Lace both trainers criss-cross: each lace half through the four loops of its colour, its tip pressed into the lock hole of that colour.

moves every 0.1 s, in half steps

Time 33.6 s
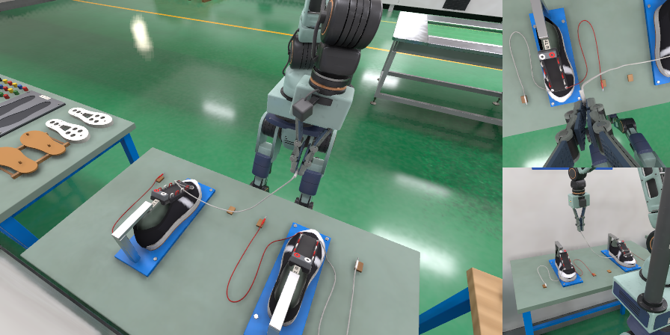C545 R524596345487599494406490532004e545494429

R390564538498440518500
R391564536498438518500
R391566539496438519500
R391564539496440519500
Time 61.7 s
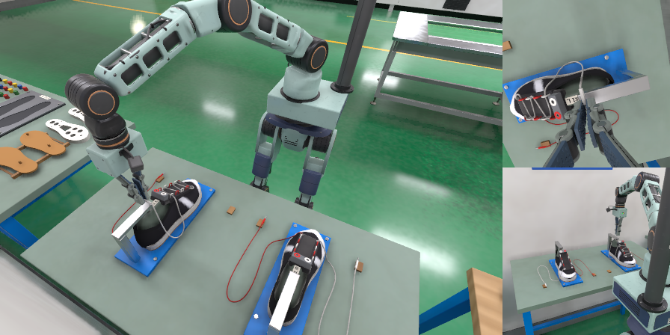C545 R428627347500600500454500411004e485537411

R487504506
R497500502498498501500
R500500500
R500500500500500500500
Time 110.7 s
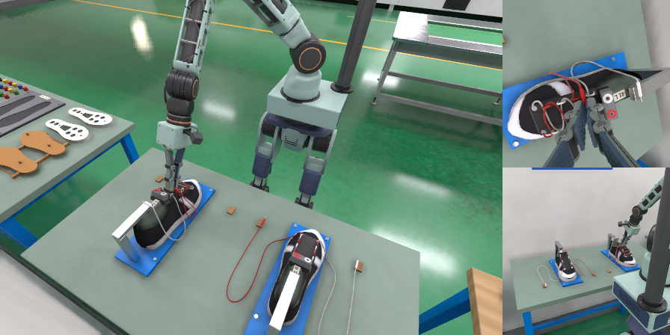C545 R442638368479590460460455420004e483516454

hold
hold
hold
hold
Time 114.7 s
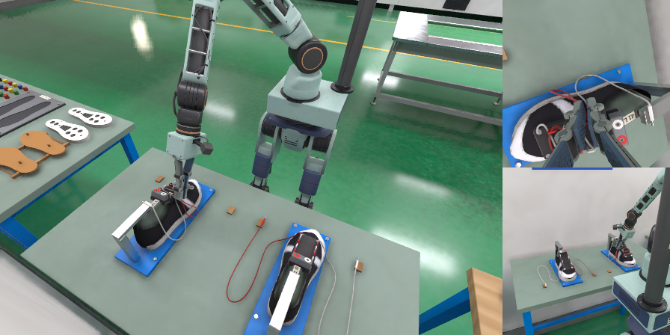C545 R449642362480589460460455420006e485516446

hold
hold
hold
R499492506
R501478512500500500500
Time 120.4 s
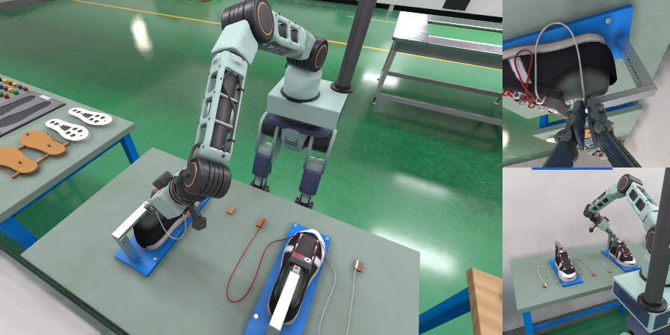C545 R436632344437571531456500410006e498541397

hold
R500498500
R504488499495500496500
R507476503490498490500
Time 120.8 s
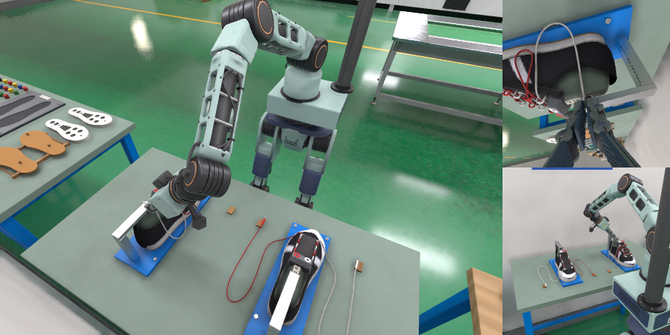C545 R436632344437571531456500410005e498539398

R507472514480492475500e469442568
R506476520468488461500e451428605
R505478525461488454500
R505478525459486451500
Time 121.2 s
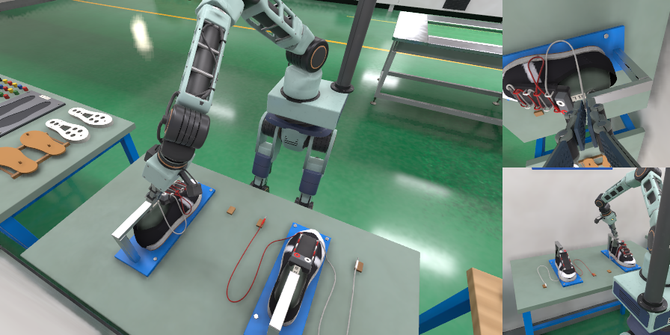C545 R438626348456589510461491408005e490525417

R505482525459486451500
R504486527460486452500
R503492525459486451500
R501496526459486451500
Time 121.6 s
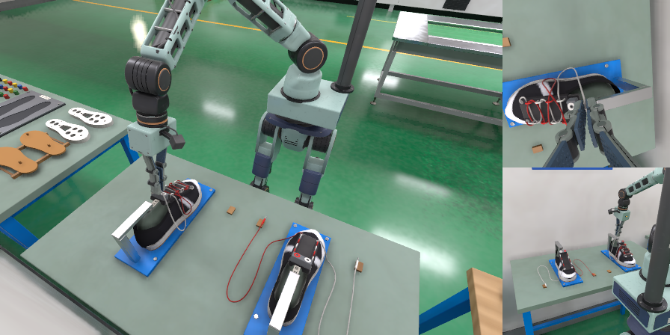C545 R439624354491597478465476409005e477524445

R498500526460486452500e426590617
R498504526460486452500
R498508528459486451500
R498510528460486452500
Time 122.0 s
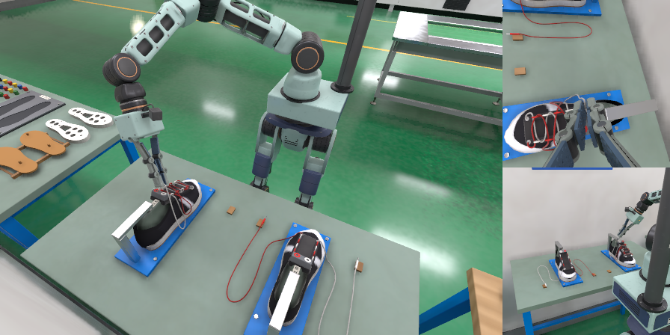C545 R439625360528583452464463415005e463546467

R499510523465488461500
R500508517475492471500
R500504510487496485500
hold
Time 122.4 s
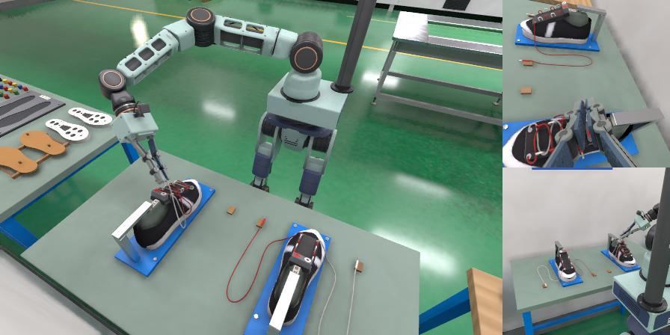C545 R439626364548564440460455420005e459564474

hold
hold
hold
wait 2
R500502500
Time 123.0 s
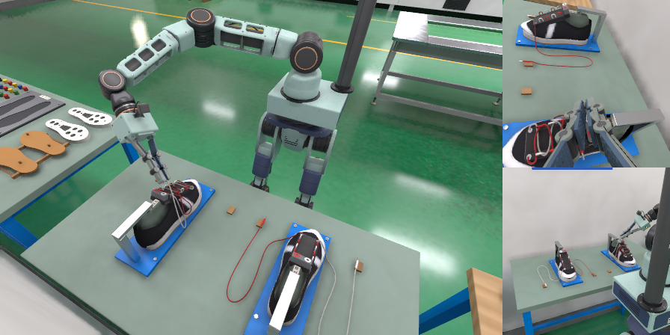C545 R439626364548564440460455420005e459564474

R499506498
R499512498
R499514498
R500514500
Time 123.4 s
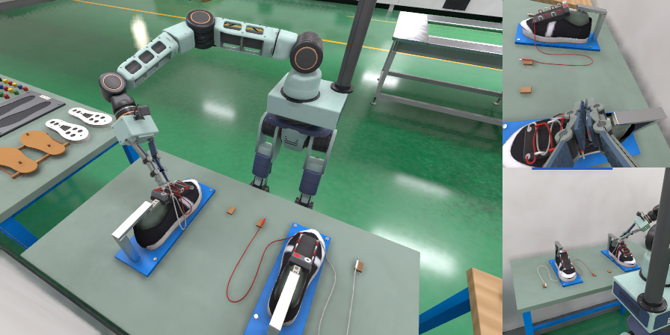C545 R439628364548564440460455420005e458566473

R499512498
R498508497
R499508496
R499508496
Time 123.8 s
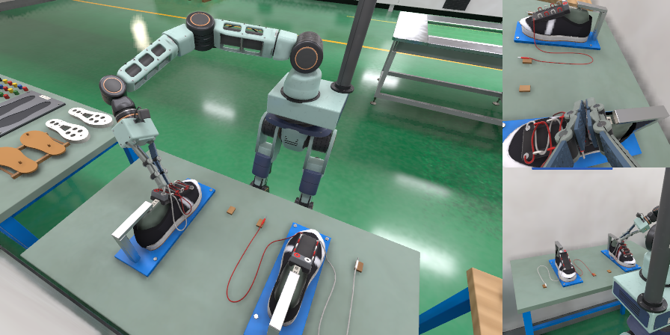C545 R438630363548564440460455420005e458567472

hold
R499504498
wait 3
R499504498500500500500
R499506498
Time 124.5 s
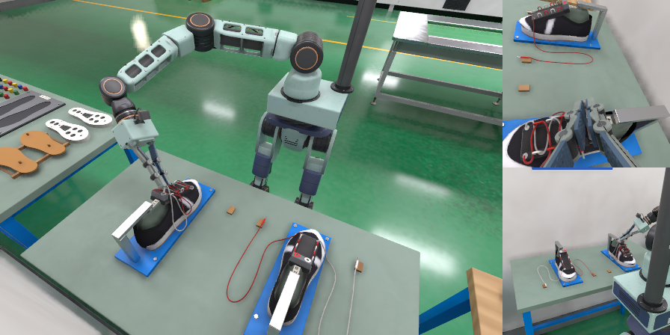C545 R438631363548564440460455420005e458567472

R499510496
R498514494
R497518492
R498516494
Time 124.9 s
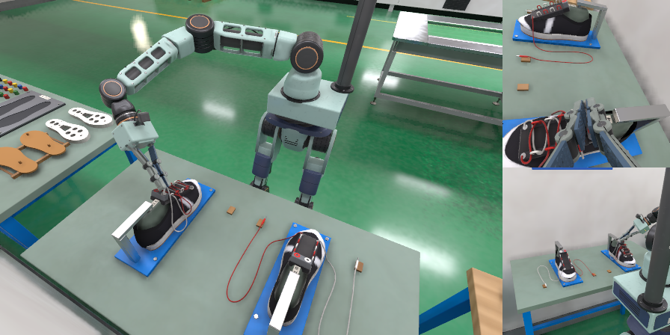C545 R438632363549563440460455420005e458568471

hold
hold
R498508497
R499504498501500502510
R500502500501500502506
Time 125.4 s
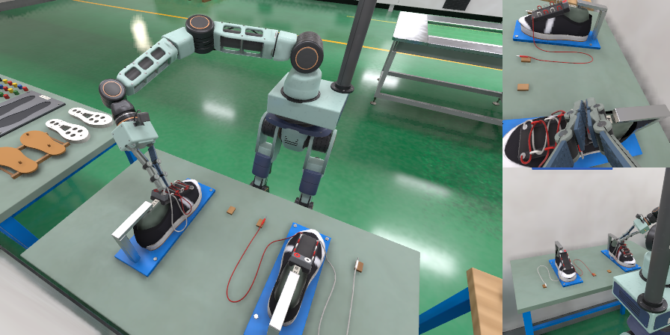C545 R438632363549563440460455420008e458569471

R502500499
hold
R498498501
R497492507
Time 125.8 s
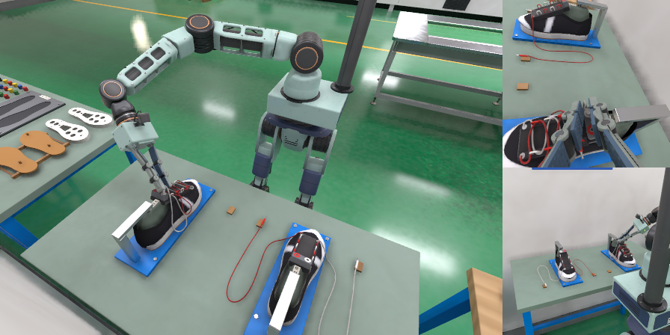C545 R438632362548564440460455420012e458568471

R495484513
R493480515
R491480516501502502500
R493490517509510516500
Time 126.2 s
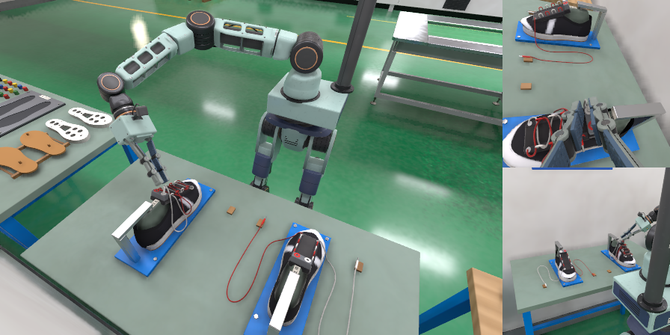C545 R436628366548564440460455420012e458565474

R495502521518518534500
R497510524524524545500
R496518519523526547500
R495526513525526546500
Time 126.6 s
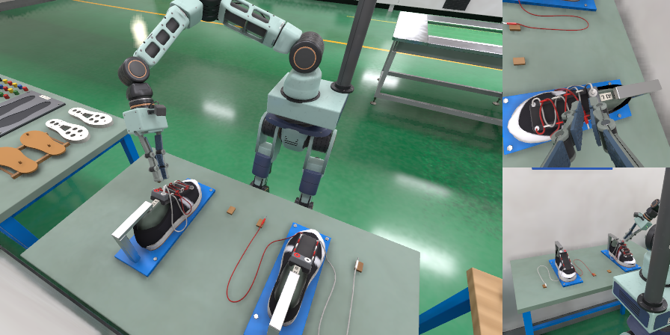C545 R435631370515583446460455420012e466542479

R496530508524526545500
R496530501519522538500
R496524498515516529500
R496512498509508516500
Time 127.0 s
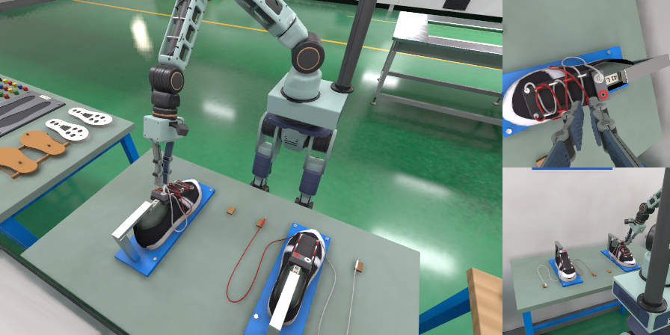C545 R434637371482589459460455420012e479519460

hold
hold
hold
hold
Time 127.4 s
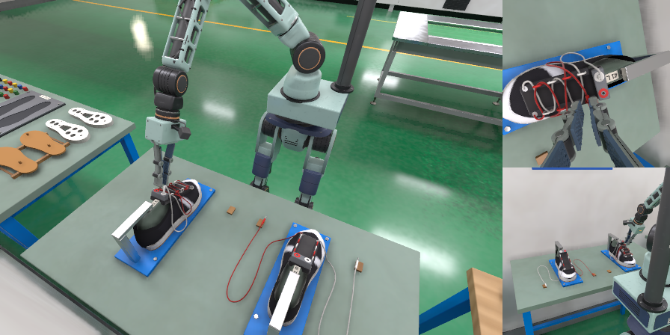C545 R434637371480589460460455420012e481518457

hold
R480504502
R461508503
R466518500
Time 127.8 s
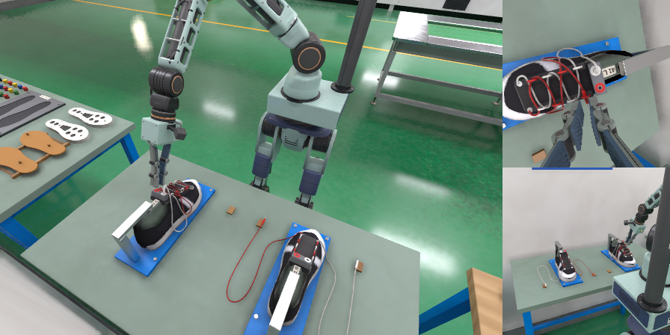C545 R430638371480590460460456420012e478520458

R483524493
R499518488
R506508491
R506500498
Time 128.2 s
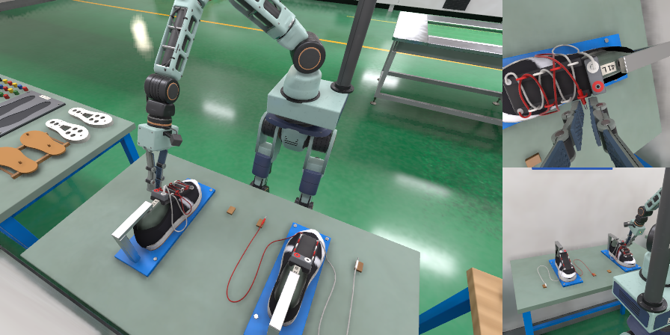C545 R428642369480590460460455420012e476523456

R503498501500502500488
R502500499
hold
hold
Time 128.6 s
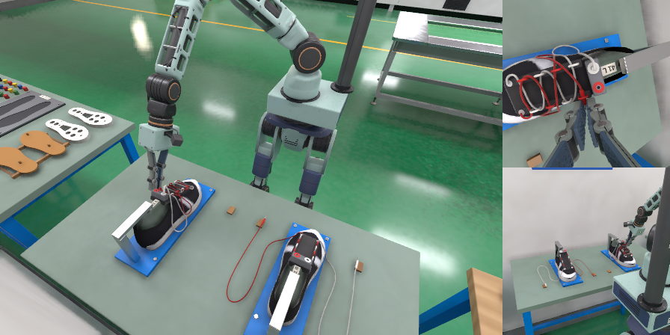C545 R429641369480589460460455420005e476523456

hold
hold
R498500501
R487498506
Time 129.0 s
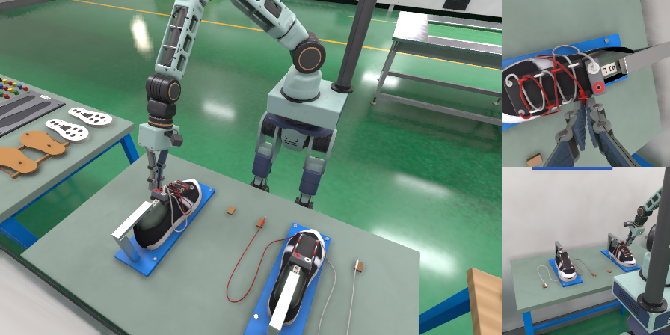C545 R428641370480590460460455420005e476523456

R475494517
R474486530501510497500e499500527
R480476545501524494500e514482524
R488460564502540489500e535458519
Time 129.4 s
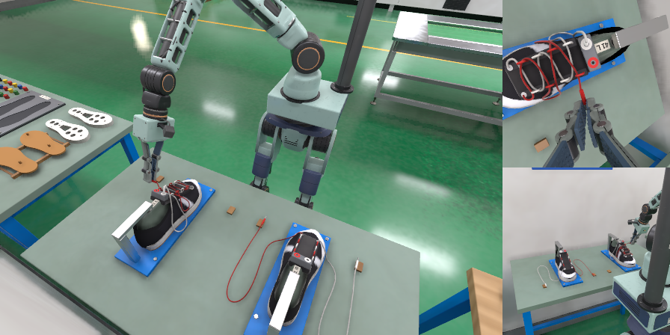C545 R423637378478590463448457426005e477522461

R491446582503554483500e549444517
R493440592504562481500e554444518
R494442594505562479500
R492442593505562479500
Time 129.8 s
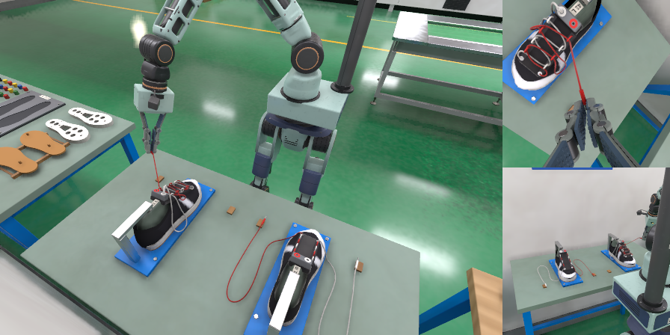C545 R422624398476594476415468457005e488510465

R492440593505564479500
R493440592504564481500
R492440593505562482500
R492440593505562479500
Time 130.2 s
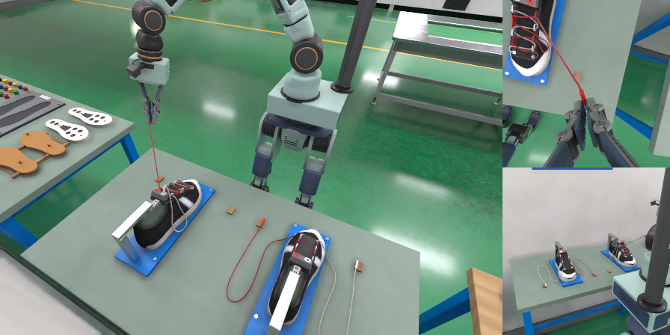C545 R421612416480597487402480496005e499503467

R492440593505564479500
R492442591504562481500
R494444587504562481500
R495454567505564482500
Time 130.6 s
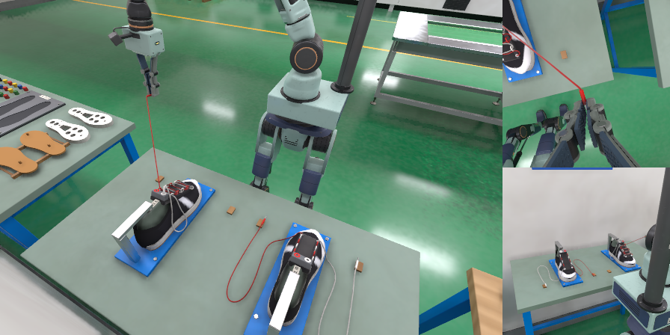C545 R419598437493600497412495548005e502500468

R495466538504564485500e486508497
R496484498502564489500
R498504465502564492500
R500522427501566494500
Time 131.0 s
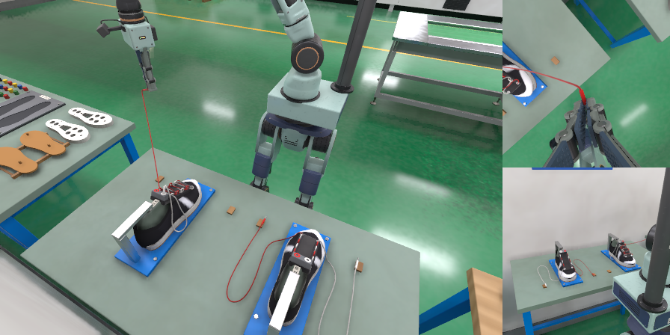C545 R419596435500600500446500584005e499502465

R503534398502564499500
R502540387501564502500
R503542381498566501500
R501542382498566501500
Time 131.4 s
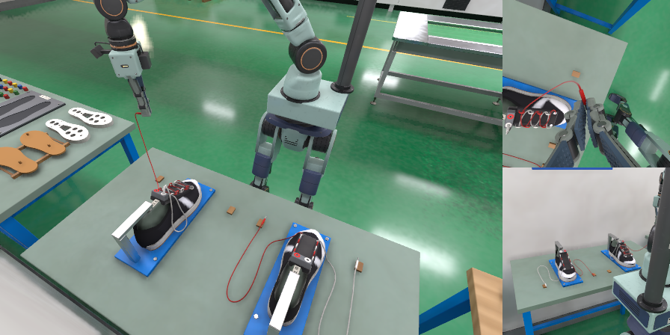C545 R419604410500600500492500600005e493507452

R504544383500566500500e472536434
R504544380500566500500
R501542382498566501500
R502542380498568501500
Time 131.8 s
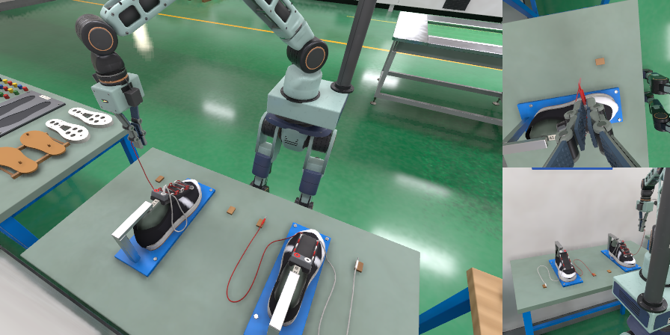C545 R420614383501600501542499591005e487517436

R502542384498564501500
R506540393499556503500
R513534406499548503500
R520528420498538501500
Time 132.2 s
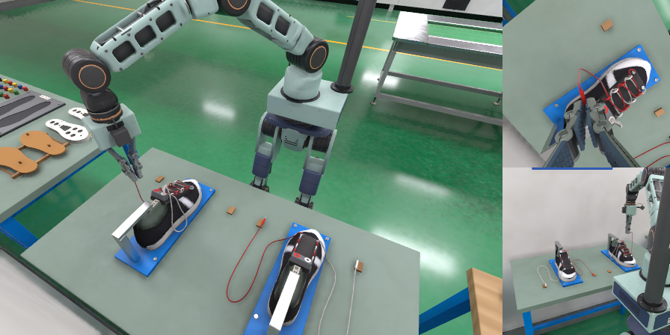C545 R422622360500600501574499567005e485530418

R526524436498526501500
R530520445498516501500
R536520446500514500500
R528516456500510500500
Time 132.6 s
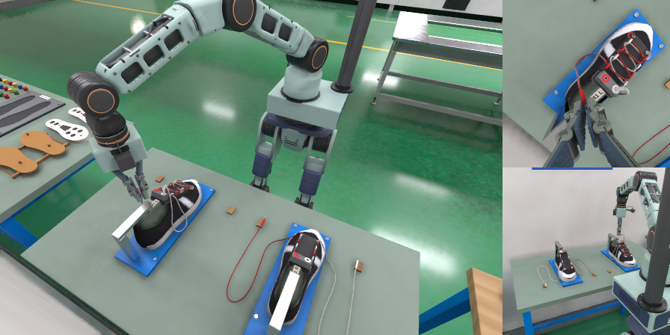C545 R429627348500600501582500557005e488535410

R518510473497506499500
R506504488
hold
R502500499
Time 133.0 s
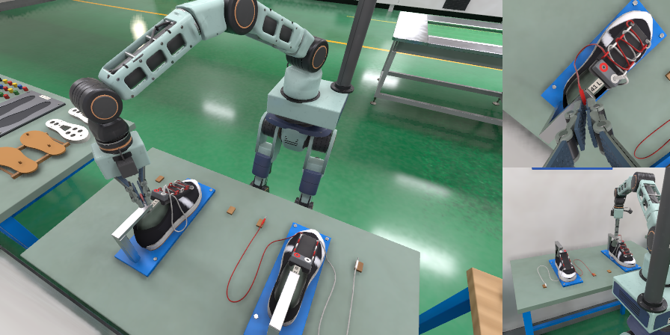C545 R431628345500600499583500555005e489537408

hold
hold
hold
hold
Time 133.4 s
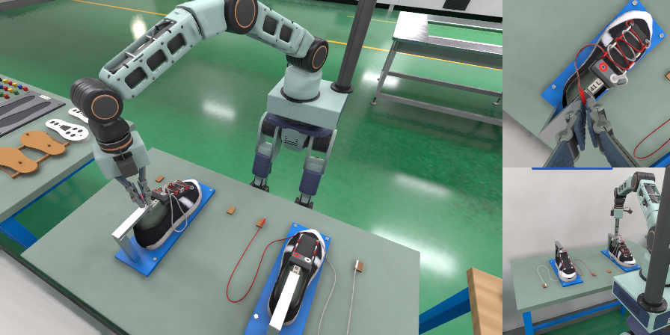C545 R431628345500600499583500555005e489536408

hold
hold
hold
hold
R500508500
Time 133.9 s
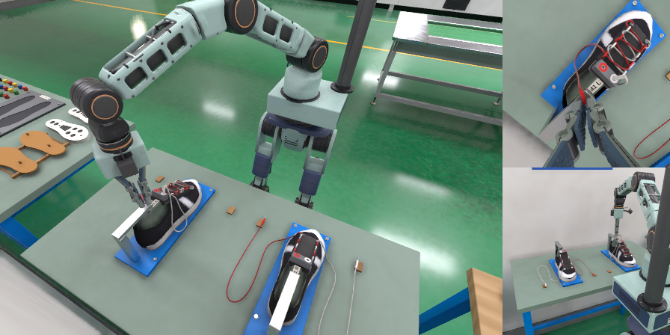C545 R431628345500600499583500555005e489536408

R501514497
R501514497
R499510498
R500506500
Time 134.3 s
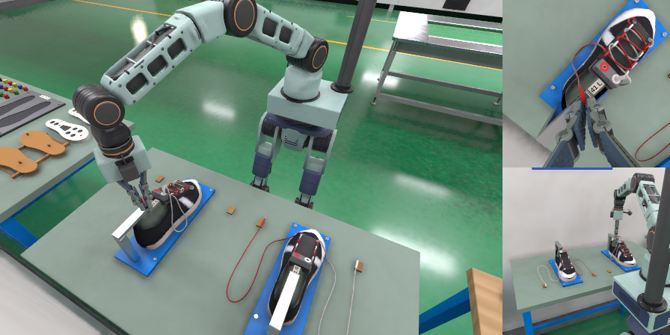C545 R431631345500600499583500555005e488538407

R500502500501500502510e493502505
R500500500503500501506e495504503
Re500504500
hold
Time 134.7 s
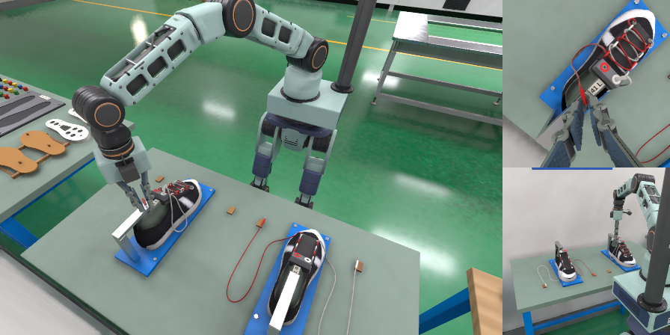C545 R431631345500600500583500555012e488538408

R500498500497500499500
R498484504488500494500
R494474509477500484500
R485482517462500473500
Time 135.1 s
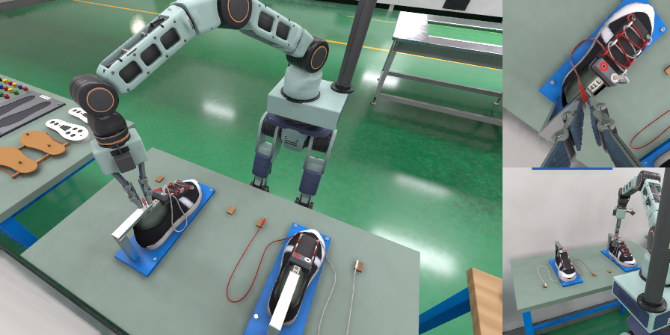C545 R430627346508599488583500556012e485536413

R478498525450500467500
R474504530444500461500
R476504529445500463500
R477504523451502468500
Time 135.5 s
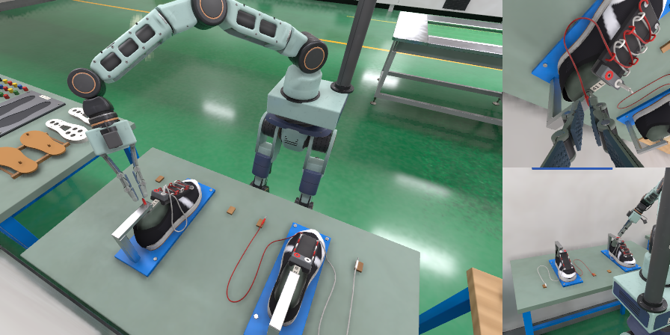C545 R425628352533581452583500556012e470541434

R484502519460502474500
R490500510478500486500
hold
hold
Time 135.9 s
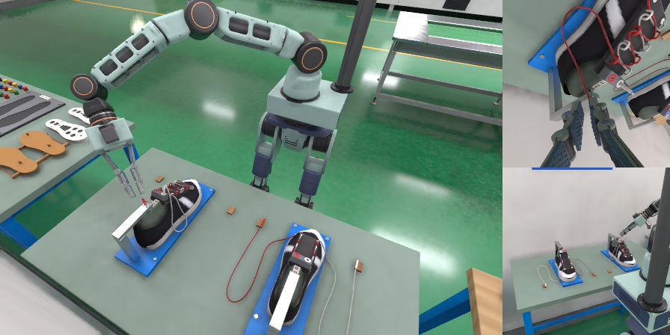C545 R423628354539571441583500556012e464550442

R503502501
hold
hold
R504506502
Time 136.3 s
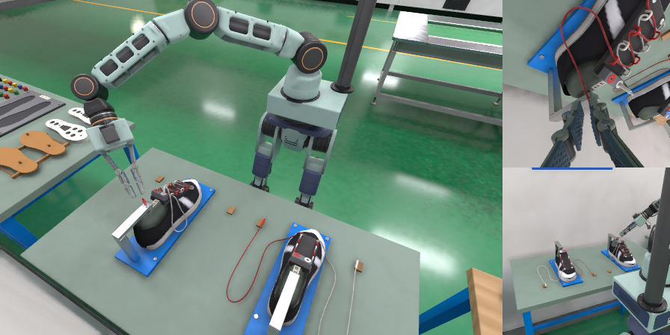C545 R423629354539571441583500555012e464550442

R508510502
R507512500
R506512498
R505514497
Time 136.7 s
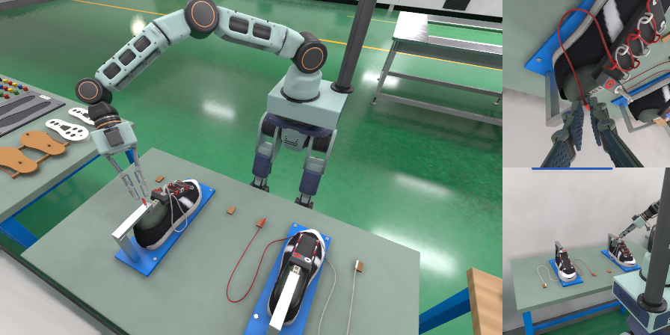C545 R425632354539571441583500555012e464550442

R504512495
R502508496
R501502497500500500488
hold
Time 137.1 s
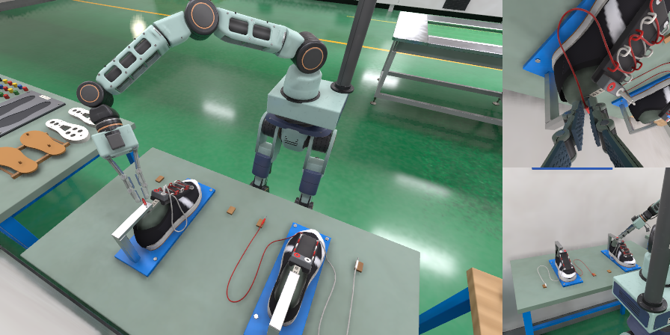C545 R425633353539571441583500556007e464550442

hold
hold
R501498502
R499488506503502505500
